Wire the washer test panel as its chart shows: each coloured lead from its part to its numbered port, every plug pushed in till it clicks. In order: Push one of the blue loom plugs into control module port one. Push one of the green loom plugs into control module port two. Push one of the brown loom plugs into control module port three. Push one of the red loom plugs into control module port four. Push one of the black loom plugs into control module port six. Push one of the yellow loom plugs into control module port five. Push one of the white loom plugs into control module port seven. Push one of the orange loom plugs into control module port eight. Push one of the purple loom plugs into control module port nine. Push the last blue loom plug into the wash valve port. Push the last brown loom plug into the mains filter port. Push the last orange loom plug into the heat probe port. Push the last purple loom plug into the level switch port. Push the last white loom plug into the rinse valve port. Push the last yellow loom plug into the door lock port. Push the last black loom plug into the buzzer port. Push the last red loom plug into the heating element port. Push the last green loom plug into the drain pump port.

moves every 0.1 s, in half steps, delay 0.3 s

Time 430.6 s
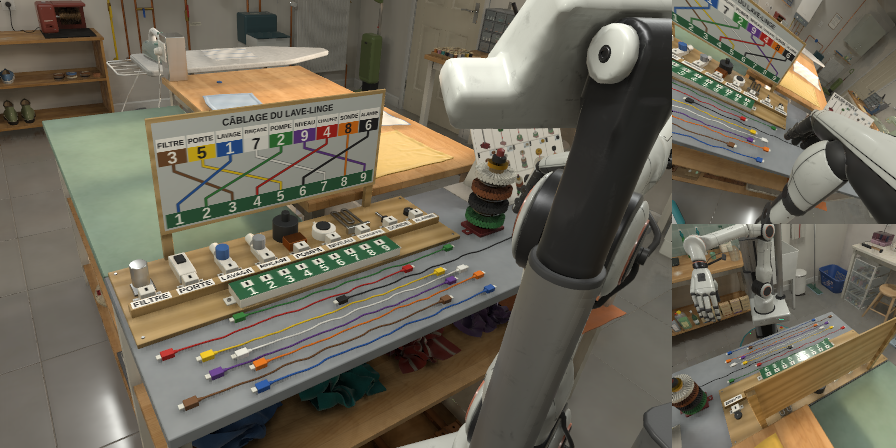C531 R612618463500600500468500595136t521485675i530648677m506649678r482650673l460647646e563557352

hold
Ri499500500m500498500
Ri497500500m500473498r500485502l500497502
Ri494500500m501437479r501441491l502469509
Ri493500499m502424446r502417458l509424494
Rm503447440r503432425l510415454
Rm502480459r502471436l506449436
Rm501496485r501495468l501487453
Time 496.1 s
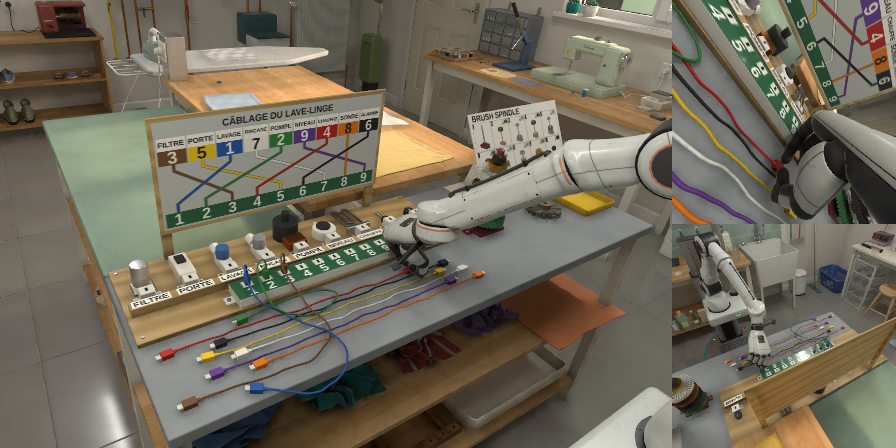C531 R557679506533591526446495584000t524549655i526579655m509562592r486558582l469558574e623558411

R506494497509496511500t500498500i500501500
R507498496504496510500t500497500i500502500
R507504496500496506500t501494500i499508501m500499506r500498504l501497504
R504504496497496500500t501496500i499508501m500499507r500499508l500499504
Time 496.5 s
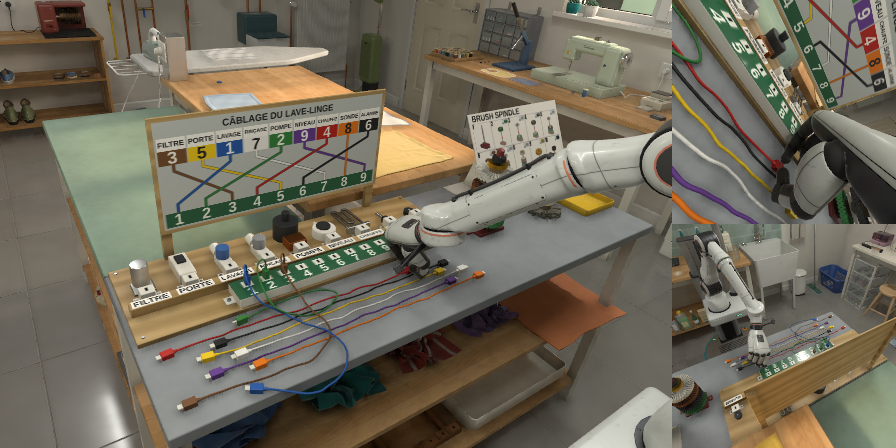C531 R557678506529591530445490583000t524550655i526579656m509562592r486558582l469559574e625557410

R504508496493498496500m499500509l500499503
R504506496491498494500t500507500i500497501m499501508r499501508l501499507
R504504496493498496500t500509500i500495500
Rt500507500i500495500
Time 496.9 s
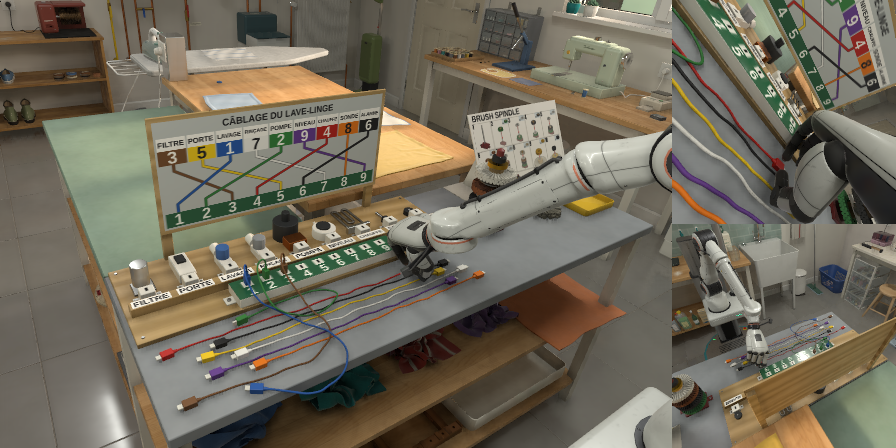C531 R558679505524592532443486581007t524545655i526585656m509561596r487557585l469557577e627556409

Rm500500501
Rt501500498i501497498r500500499
Rt501503497i501494497m500500497r500500496l500501497
Rt501506496i502492496m500500495l501501496
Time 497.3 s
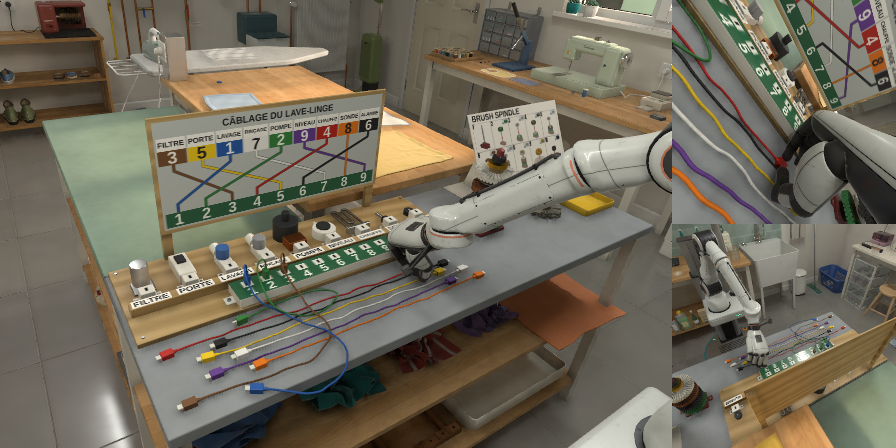C531 R558680504526592528442492581001t524551655i525585657m509562605r486557594l470555584e626557410

Rt500506498r500500496
Rm500500495r500500496l501501497
Rm500500496r500500496l501501497
Rm500500496r500501496l500501497
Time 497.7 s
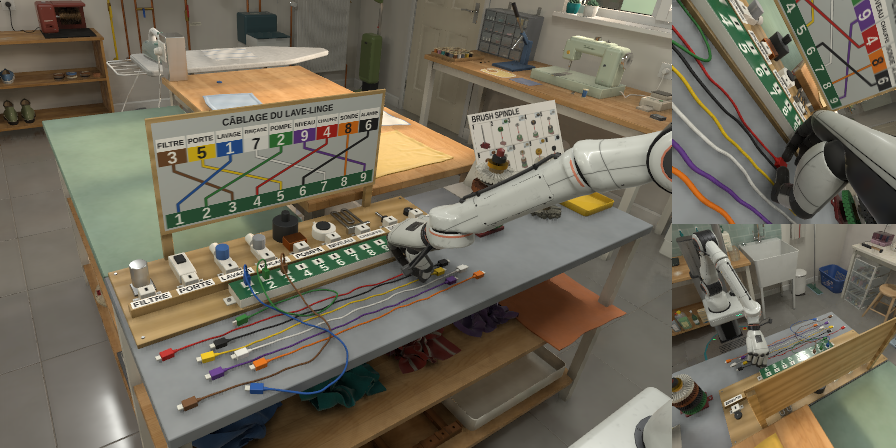C531 R558680504526592528442492581000t525551654i526583656m509562602r486557591l470556582e626557410

R503494497m500500496r500501496l500501497
R504466490m500500496r500501496l500501497
R504436479i500493497m500500496r500501496l500501497
R505420460500498497500m500501496r500501496l500501497
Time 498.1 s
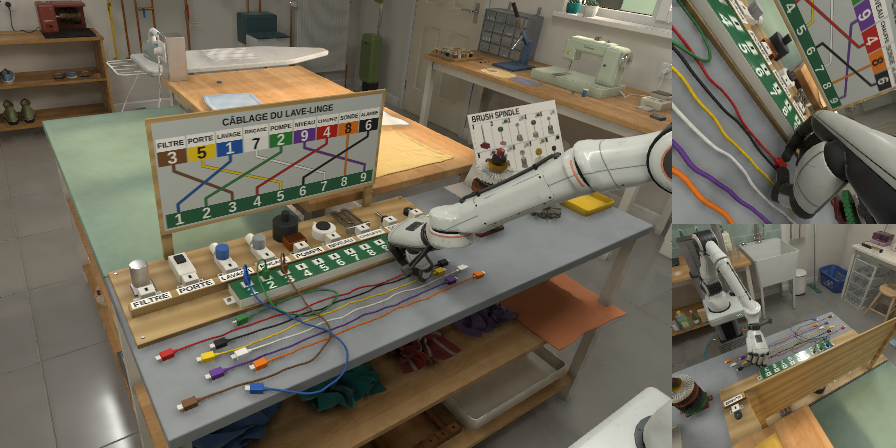C531 R558680504526592528442492581000t524551654i526583656m509562596r486558586l470557578e626557410

R509422442
R513452421500498497500t501506497m500502498r499502498
R517488405500498497500
R523522396501498496500
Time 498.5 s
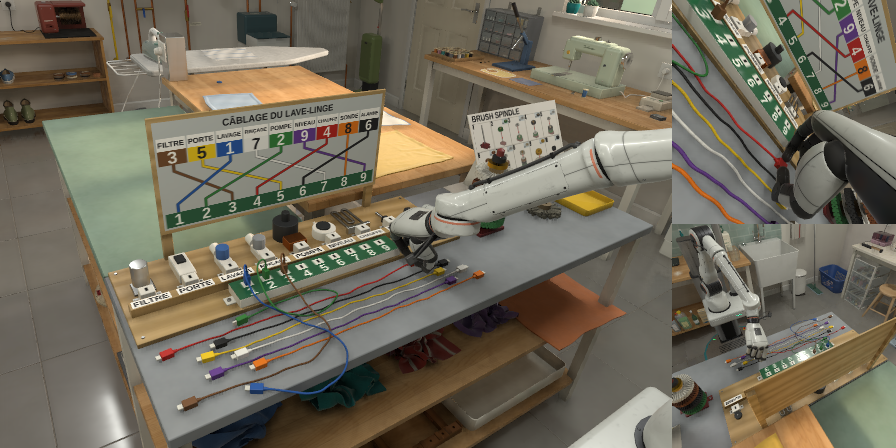C531 R559669500527592529441492580000t524551655i526582656m509562591r486559581l469559574e632552403

R525538396
R531558416499498496500
R533570440499496496500
R526564467499498496500
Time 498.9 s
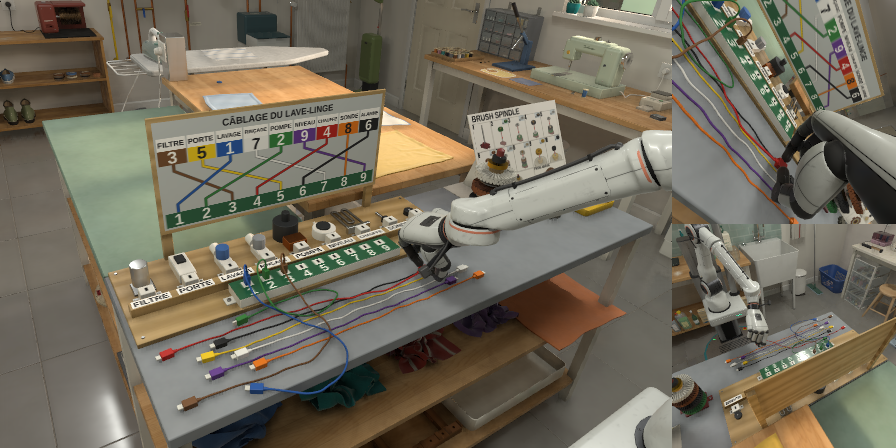C531 R562664480527591531439491579001t524550654i526582656m509564589r485560580l469559572e642548393

R514546486503500494500
R503526494512502481500
R497514494522504469500
R496510493528504463500
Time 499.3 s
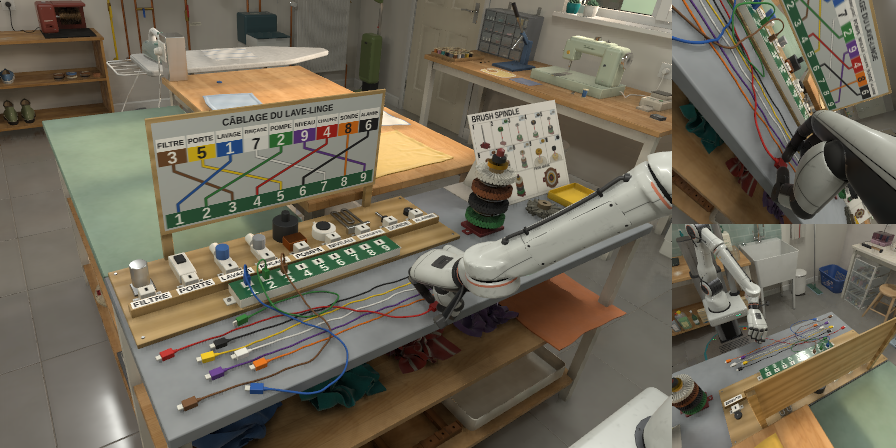C531 R567676467529590532438492578001t524550654i526582656m509564589r485560580l469559572e641548391

R496510493531504460500
R497510494532504459500
R497512494532502459500
R497512494532502459500
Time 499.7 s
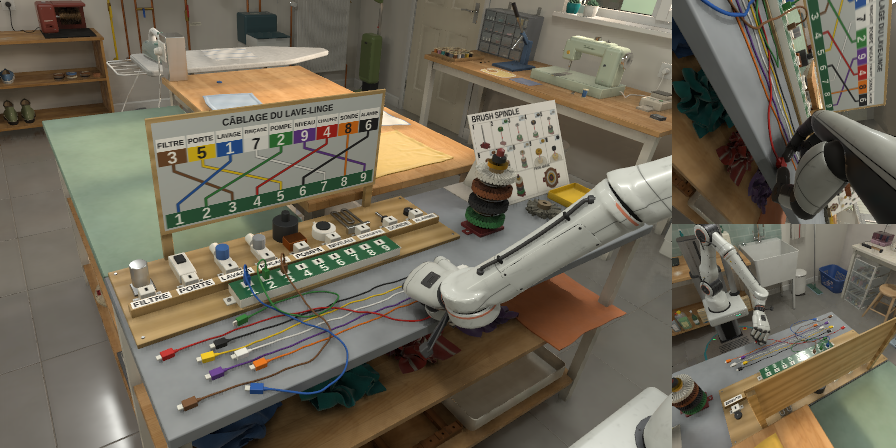C531 R569680466543580542438492578001t523550654i526582656m509564589r485560580l469559572e628552392

R497512497532504459500
R497512497532504459500
R499512496529504461500
R501510499519502474500
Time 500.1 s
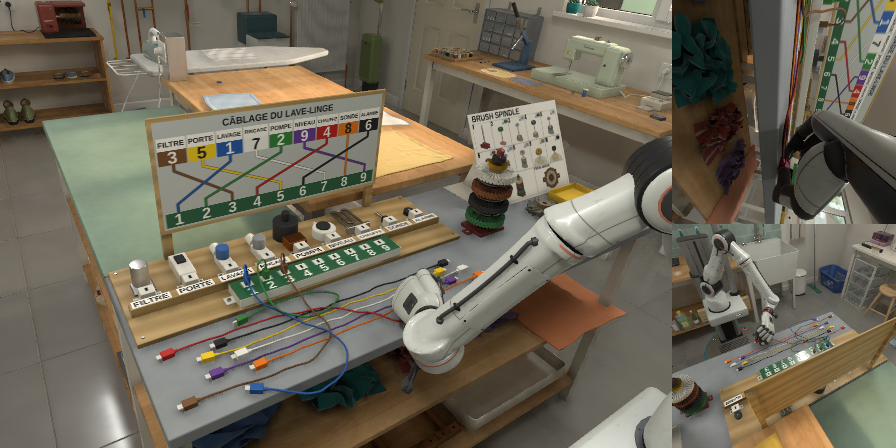C531 R569680466564552556438493578001t522550654i526582656m509564589r485560580l469559572e608562392

hold
hold
hold
R506476500489500511500t504509497i502491496m500500501
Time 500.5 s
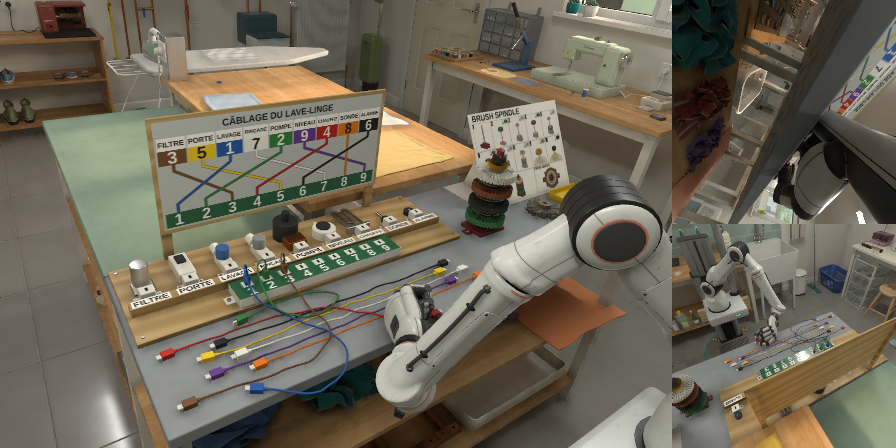C531 R568679466576519562438492578001t522550654i526582656m509564589r485560580l469559572e594576392

R504448501478498526500t505516493i503484492m500499502r500500501l501499501
R489436506471496539500t505524488i505478487
R470442510464498546500i505477486r500501500
R449454515462500547500t505525487m500501499r500501499l500501499
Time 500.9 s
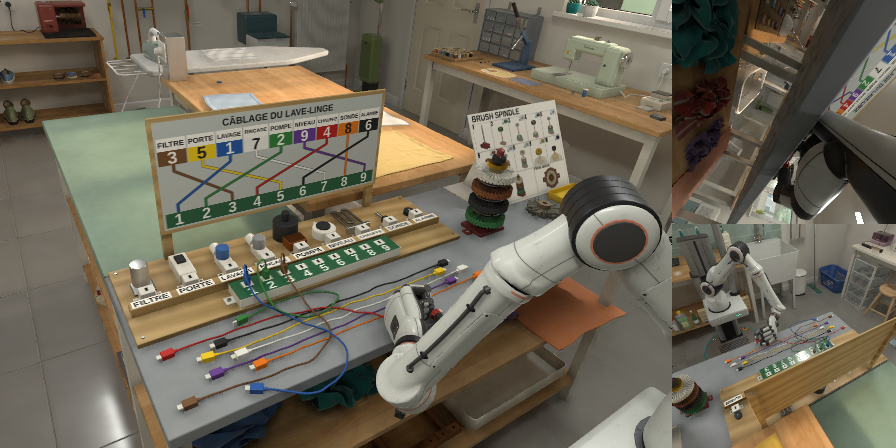C531 R568679466576519563438493578001t522551654i526582656m509564589r485560580l469559572e596573391

R430462521464500549500
R423466522465500550500
R425468522465500550500
R424468524464500551500
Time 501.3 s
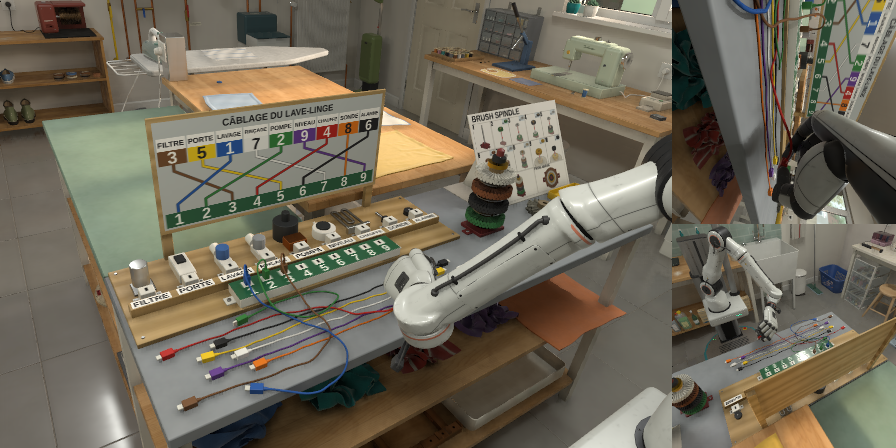C531 R561668467561559553439493579001t523551654i526582656m509563590r486561580l469559573e617557391

R421468524464500551500
R423470522464498551500
R424470521464498551500
R431472522468500547500
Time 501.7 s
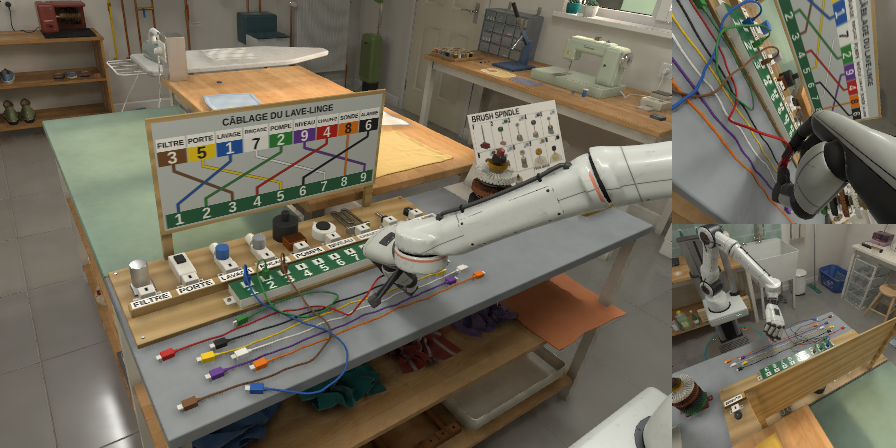C531 R544664471539585536442493581001t523551654i526582656m509564590r486561580l469560572e626553394

R435478524472500543500
R438486526476500536500
R438492532481500529500
R443502536488500521500
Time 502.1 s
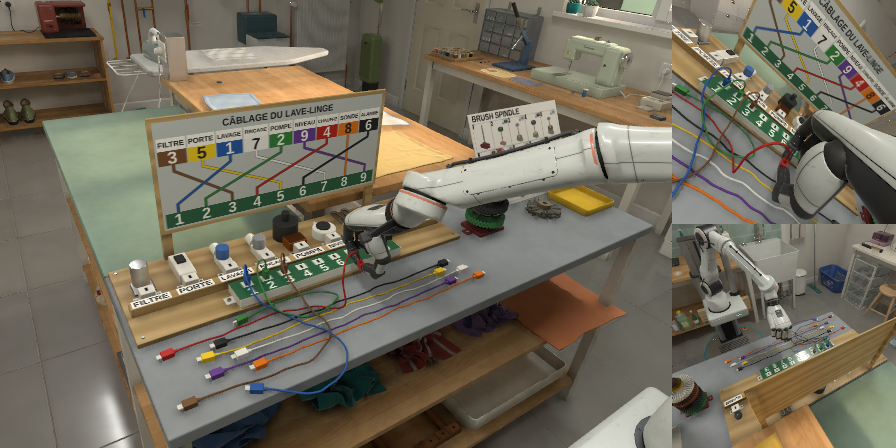C531 R523658475501600507444494583001t523551654i526582656m509564590r486561580l469560572e628553399

R447512540494500511500
R451520542
R453522543
R469516529500502503500
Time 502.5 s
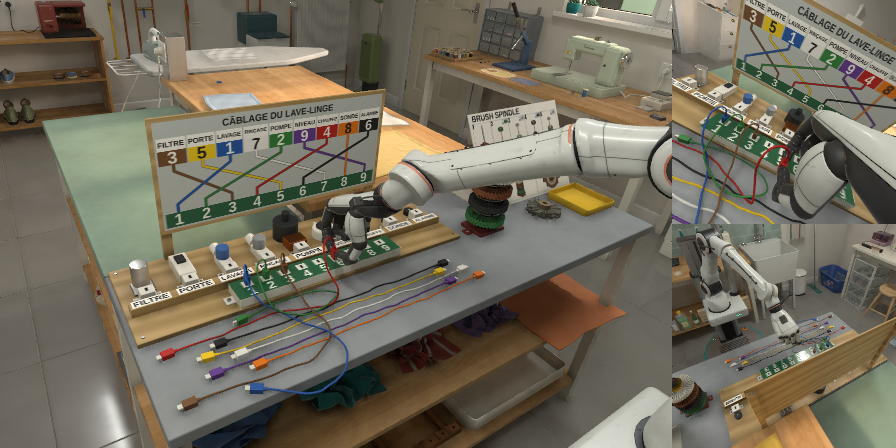C531 R509656480482598494446495584001t523551654i526582656m509564590r486561580l469560572e622557406

R490508510
R503500500501500501500
hold
R503502500
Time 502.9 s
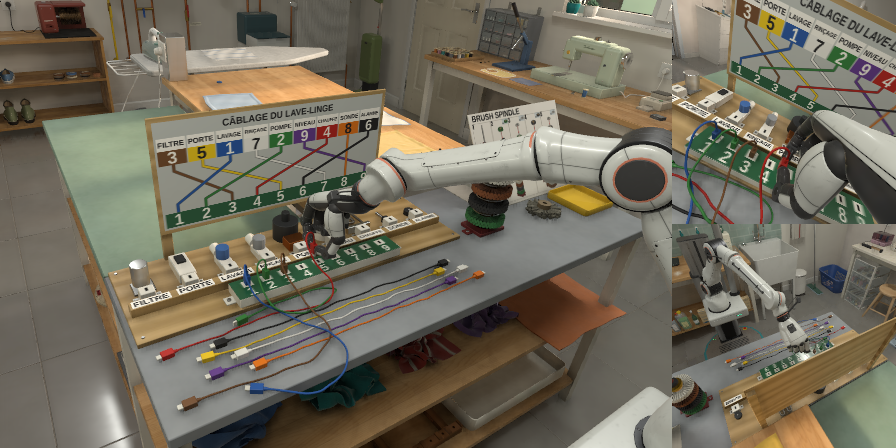C531 R498659489479598492446495584001t523551654i526582656m509564590r486561580l469560572e613565413

hold
hold
hold
R490512502
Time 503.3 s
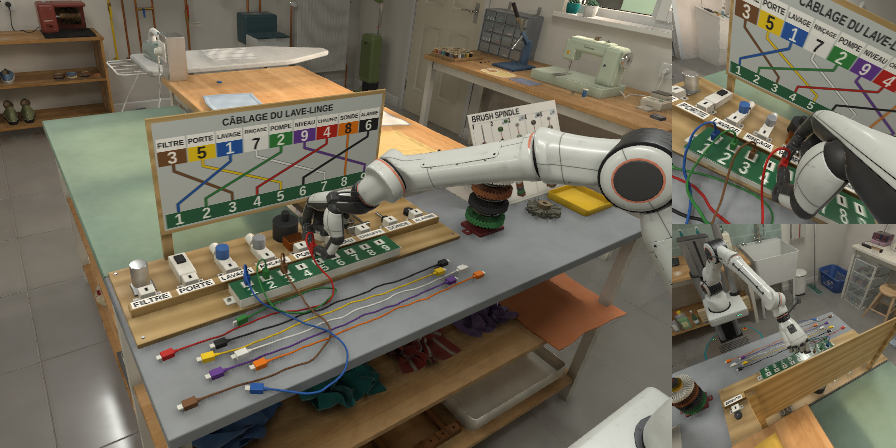C531 R497660489479597492446495584001t523551654i526582656m509564590r486561580l469560572e613565413

R477526506500502497500
R475532506501502496500
R477526506
R487520504501500499500
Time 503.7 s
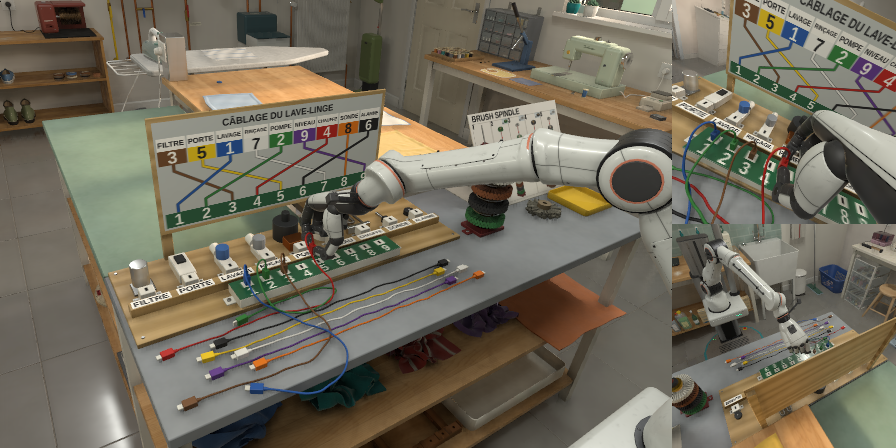C531 R496661490479597492446495584001t523551654i526582656m509564590r486561580l469560572e612566414

R494514503
R499508501
R500506503
R501508501
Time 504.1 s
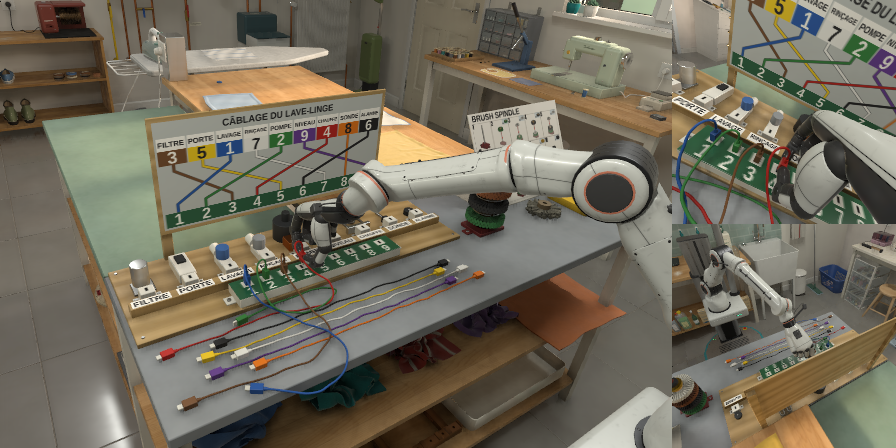C531 R491668491482598493446496584001t523551654i526582656m509564590r486561580l469560572e607572416

R503510500
R504512499
R503516497
R503516497
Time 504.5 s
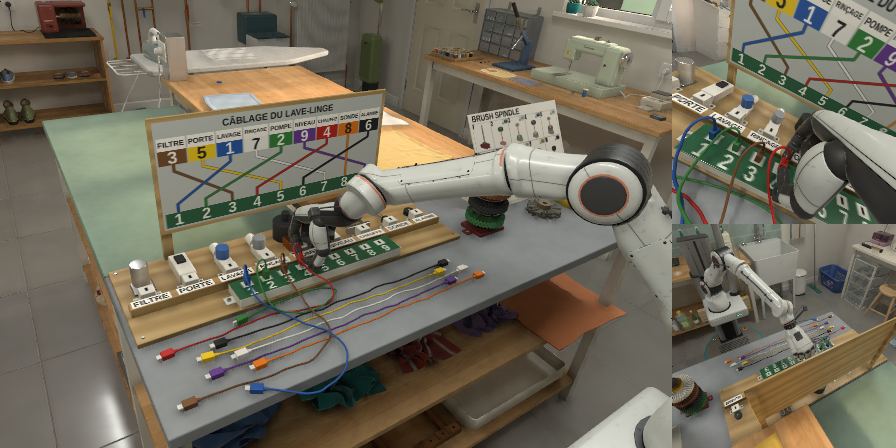C531 R491670492481598493446496584001t523551654i526582656m509564590r486561580l469560572e606573417

hold
hold
R503508497
hold
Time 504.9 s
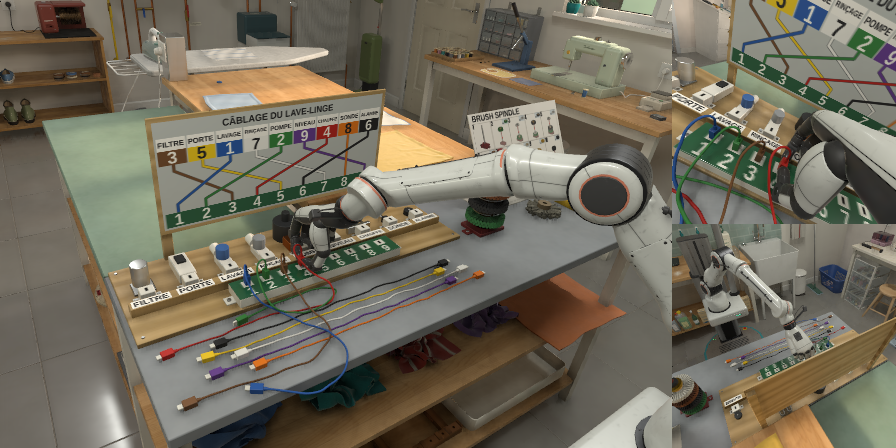C531 R491670492481598493446495584001t523551654i526582656m509564590r486561580l469560572e606573417

R503510497
R503516497
R503522497
R503526497
R504528496
R503524497
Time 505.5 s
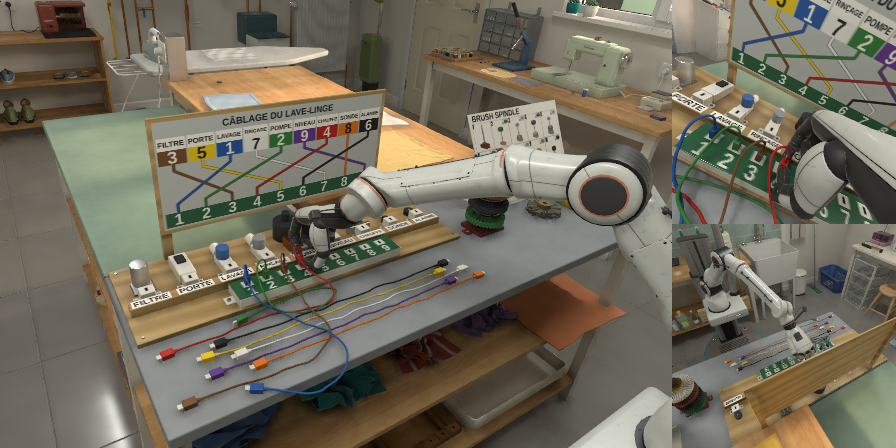C531 R491671492481598493446495584001t523551654i526582656m509564590r486561580l469560572e606573417

R503524497
hold
hold
R503510497t502513494i502488494
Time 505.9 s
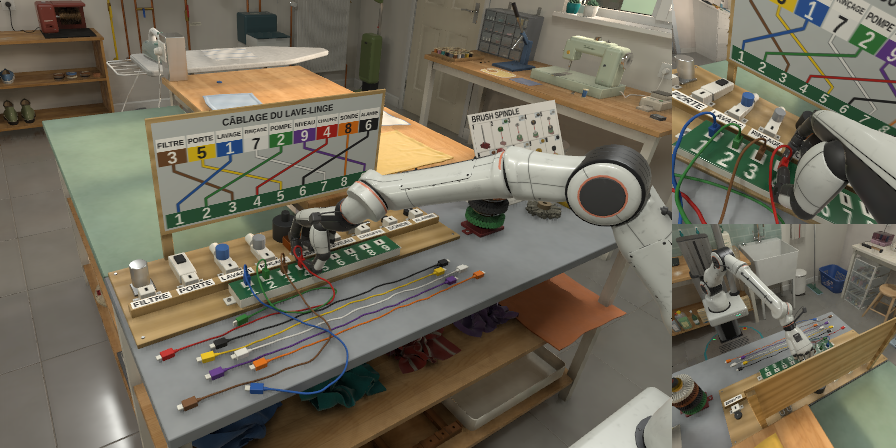C531 R491672492480598494447495584001t524550654i526582656m509564590r486561580l469560572e605574417

R501498499t500499500i500499500
R501492499i500501500
R501490499t500498500i500502500
R501488499t501498500i500502500
R503486500t501498500i500502500
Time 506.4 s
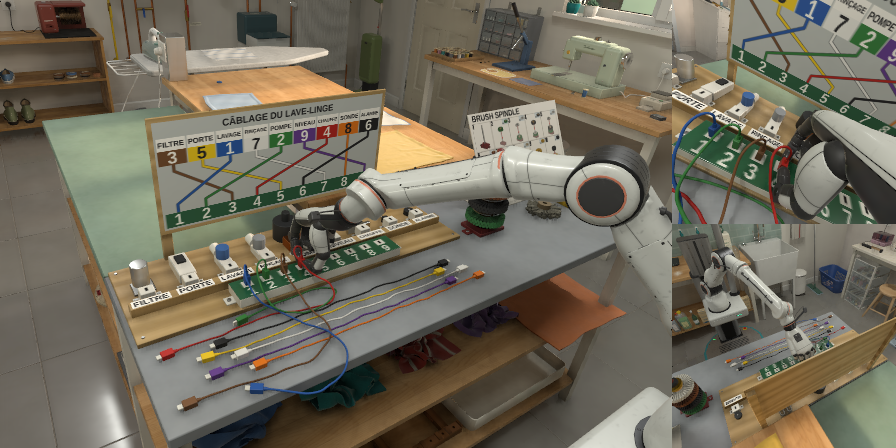C531 R491672492481598493446496584003t523549654i526582656m509564590r486561580l469560572e605574417

R503482500t500495500i499506500m500498506r500499502l501497503
R506472500t500496500m500499508r500497509l500498504
R510442501501500499500m500500508r500499507l501497508
R521422504501500496500t501499501m500500508r500499504l501499505
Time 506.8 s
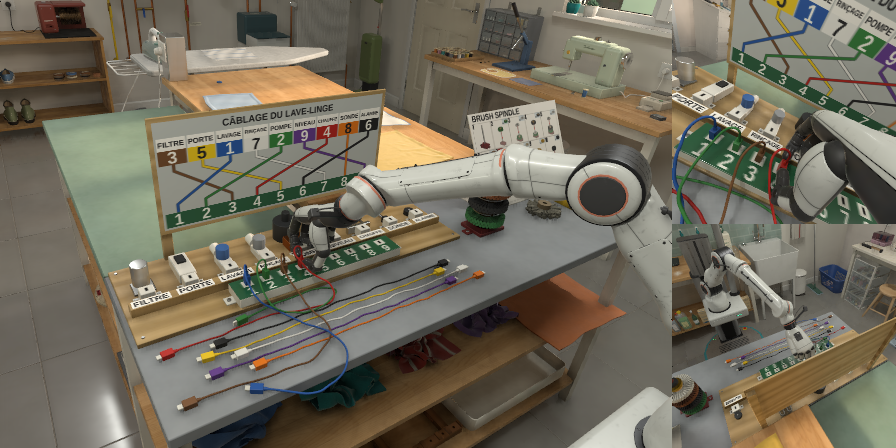C531 R491670492481598493446496584007t524547654i525586656m509564590r486561580l469559572e606573417

R552442512504500490500m500500503r500500503
R585482521507502484500m500500503l500500502
R605504527508502480500m500500503r500500503l500500502
R608508527508502477500r500500503l500500502
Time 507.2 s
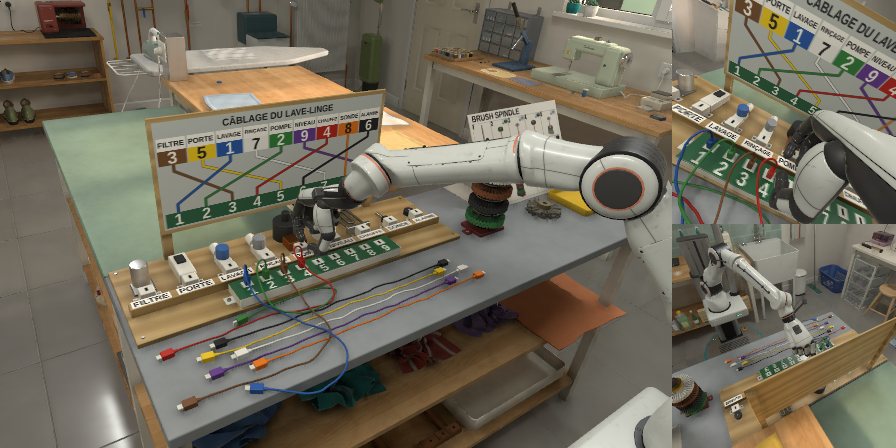C531 R493659492483598494447496584012t524543654i525591656m509563600r486559588l469556580e609569415

R608510527508502477500m500500503r500500503l501500502
R608510527508500477500m500500502r500499502l501500502
R609510528508500477500r500499502
R608512527508502477500r500499501l500500501
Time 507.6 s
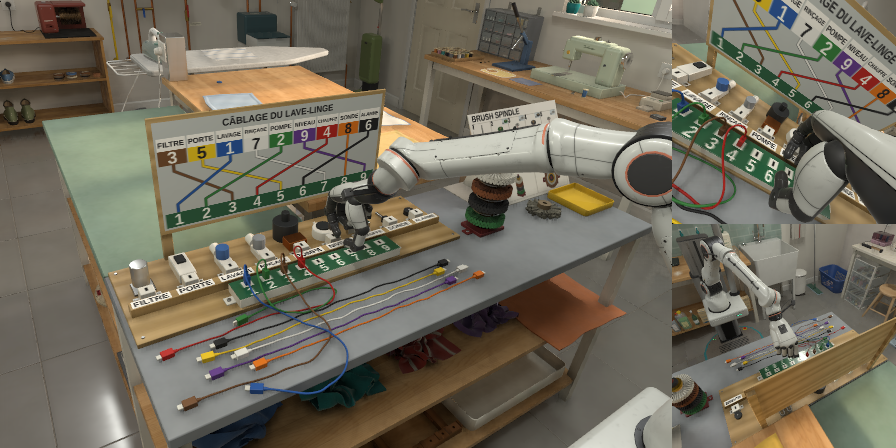C531 R516658499497600501447498585012t525543655i525591656m509562604r486558592l469556582e618562413

R612512528510502476500
R611510527510502476500
R609512528508502477500
R605518527508502477500
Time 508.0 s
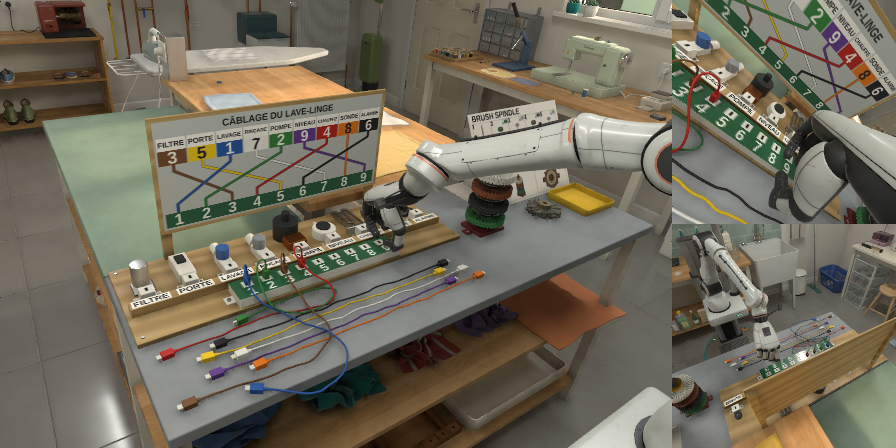C531 R540660505512599507448500585012t525543655i525591656m509562605r486557594l470556584e626557411

R592526523507500479500
R584536520507500482500
R578544520508500483500
R568546516507500484500
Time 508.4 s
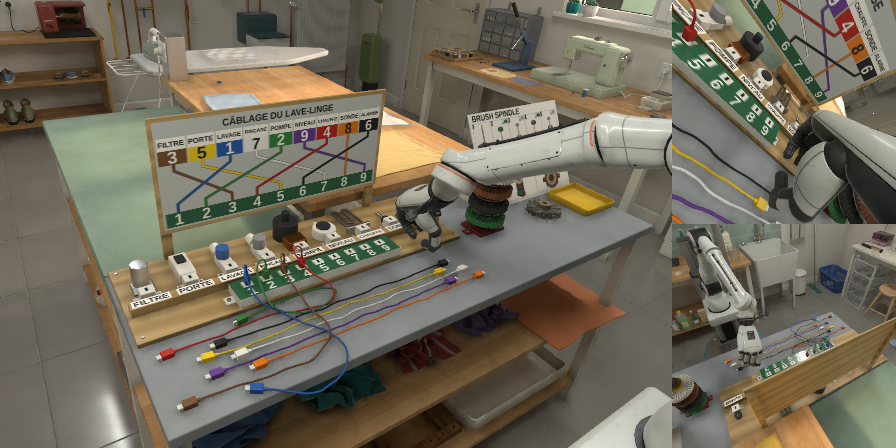C531 R562663511526596513449503586012t525543655i525591656m509562605r486557594l469556584e632554410

R540530508
hold
hold
R501498499501500499500
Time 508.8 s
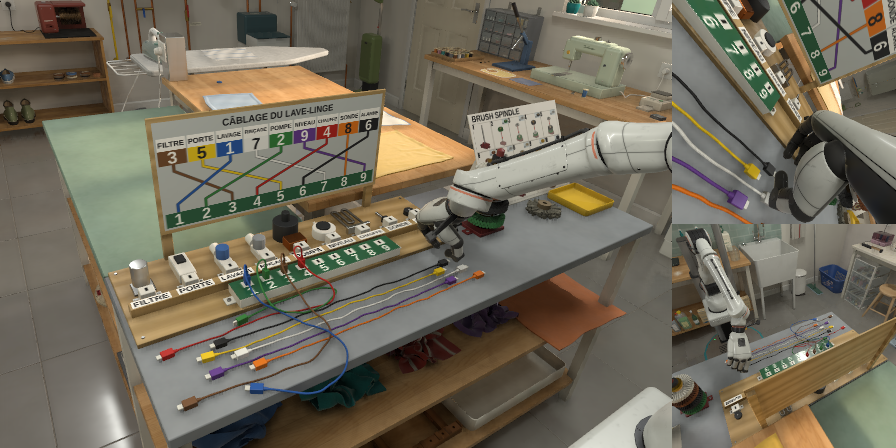C531 R579672515537591517449505586012t525543655i525591656m509562605r486557594l469556584e634554412

hold
hold
R504514499
R507530501
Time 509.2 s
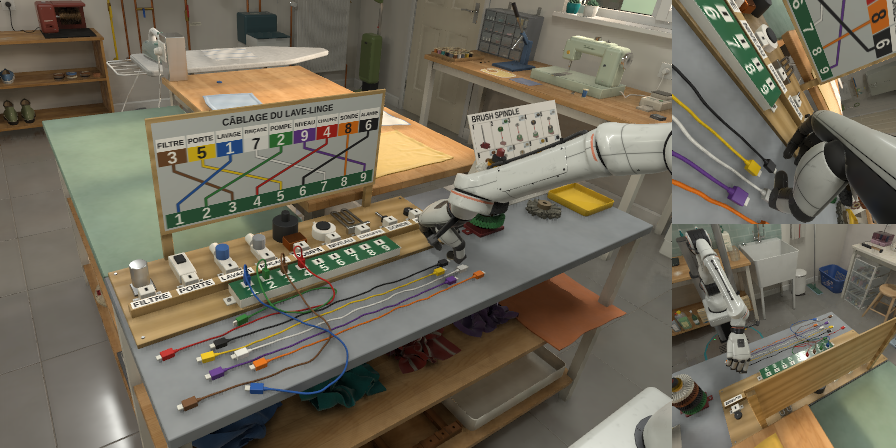C531 R581673515539590518449505586012t525543655i525591656m509562605r486557594l469556584e634555412

R507532501
R503522500t500503500i500497500
R501514499t500505500i501495500
R501508499
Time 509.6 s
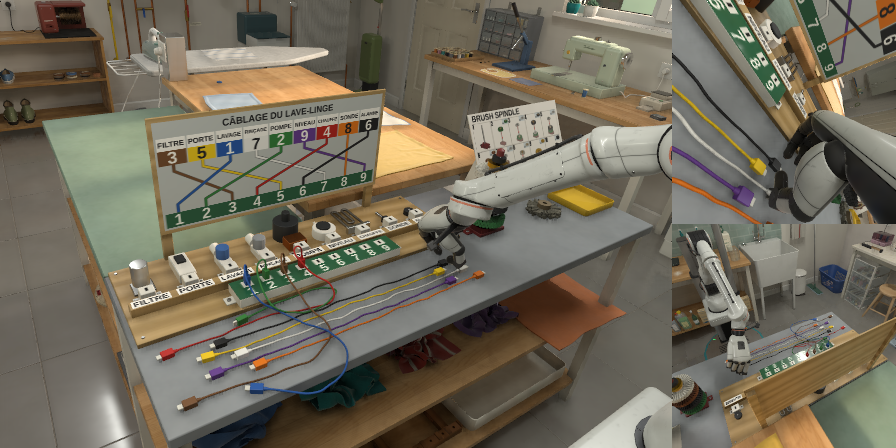C531 R581678516539590517449505586012t525543655i525591656m509562605r486557594l469556584e633556413

Rt500503500i501495500
Rt500502500i500495500
Rt500502500i500495500
Rt500499500i499500500
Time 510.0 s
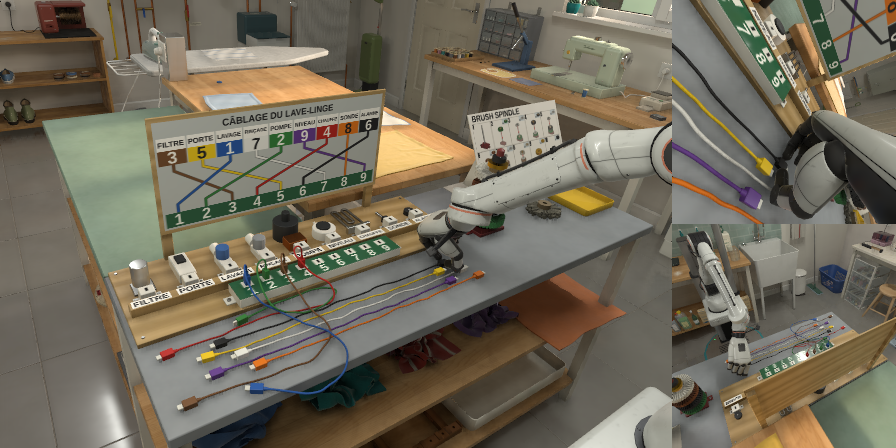C531 R581680516539590518449505586005t525548655i526586656m509562605r486557594l469556584e631557415

Rt500501499i500498499m500500499r500500499
Rt500504498i501496498m500500496r500500496l501500497
Rt500506497i501494497m500499495l501501496
Rm500500495r500500496
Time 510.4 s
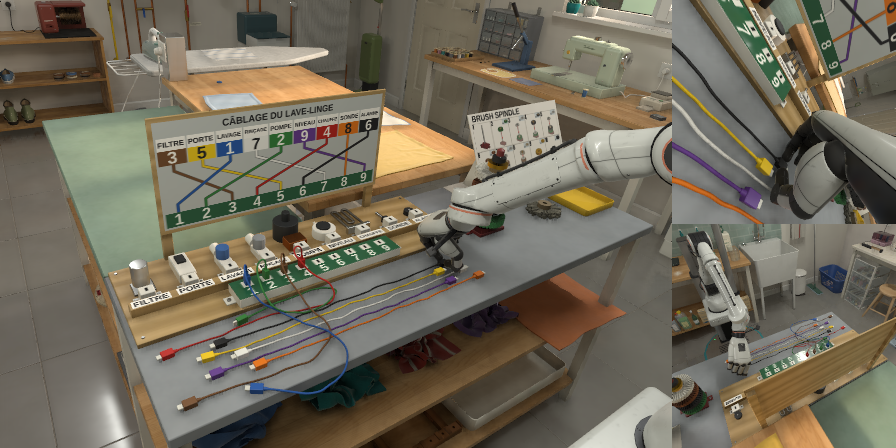C531 R581680516539590518449505586003t525548655i525583657m509562605r486557594l469556584e631557415

Rt501506498i501494498m500500495r500500496l501501496
Rm500500496r500500496
R503494497m500500496r500501496l500501497
R504468490501498501500t500506498i501494497m500500496r500501496l500501497
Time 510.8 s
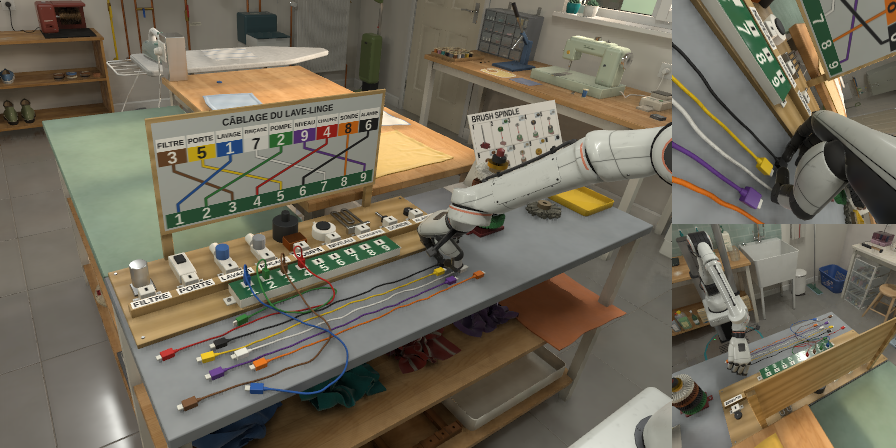C531 R581681516539590518449505586001t524550654i526582656m509562599r486557589l470557580e631557415

R503438480501496501500m500500496r500501496l500501497
R505418463503496503500m500500496r499501496l500501497
R509422445503494503500
R516452426506494503500m500501497r499502498l500501498
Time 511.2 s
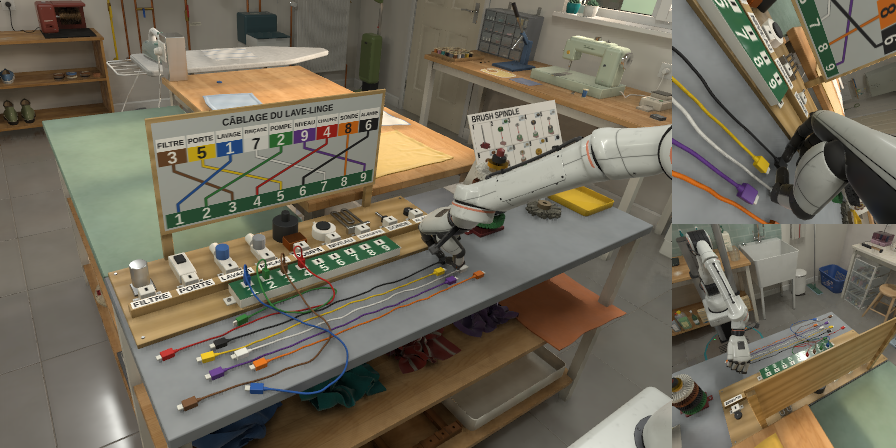C531 R582678515539590518448505586001t525550654i526582657m509562595r486558585l470558576e633555413

R521490412504494501500
R527522401503494503500
R531540402503494503500m500501500r500502499
R534558425504492504500
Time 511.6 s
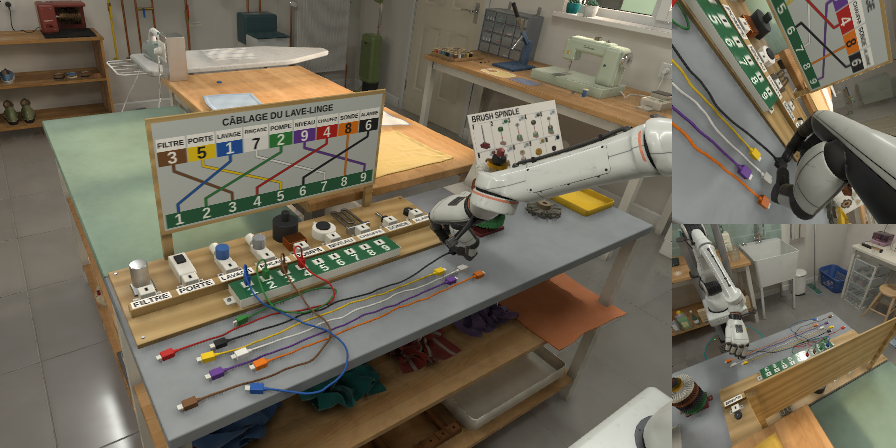C531 R583663504535590524444500583001t524550654i526582657m509562590r486559581l469559573e643548399

R535568450504492504500
R524564470501494501500
R510544487503498497500
R503528494511502483500
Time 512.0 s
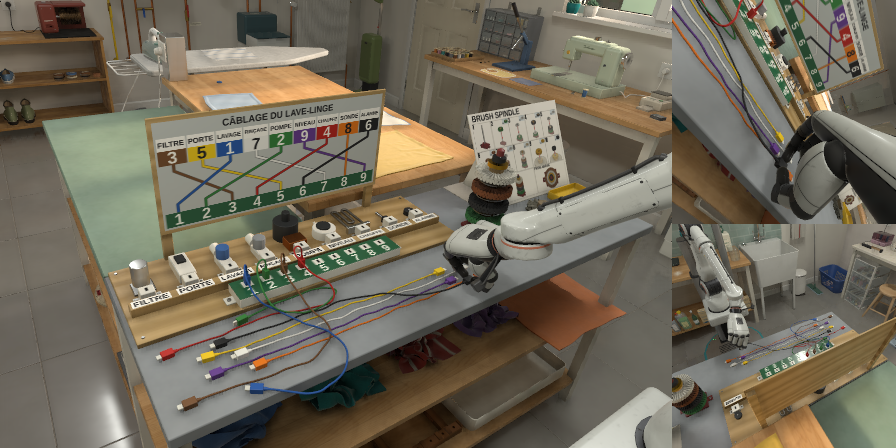C531 R590672483530590531439493579002t524550654i526582657m509564589r486561580l469560572e652546389

R499514496522504469500
R494508494529502461500
R496508493531502460500
R494510494532504459500
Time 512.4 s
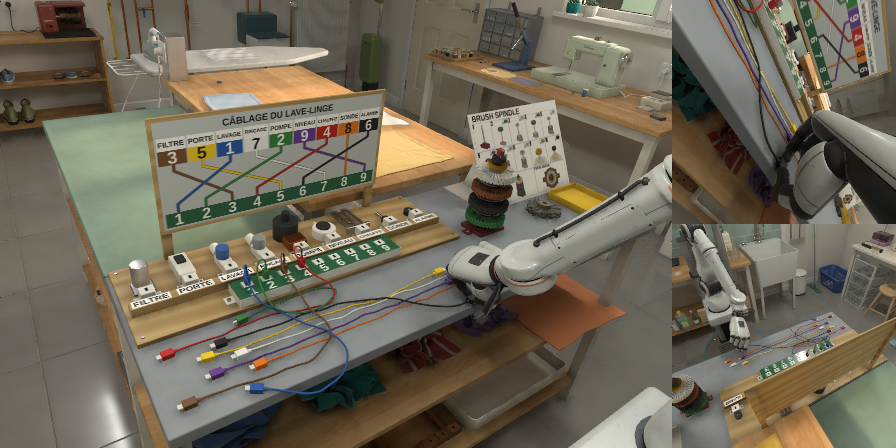C531 R592680481534587535438493578002t524550654i526582657m509564589r486561580l469560572e647546392

R494510494532504459500
R497512494531504460500
R499512496531504460500
R499512496532504459500t504506498i501493497
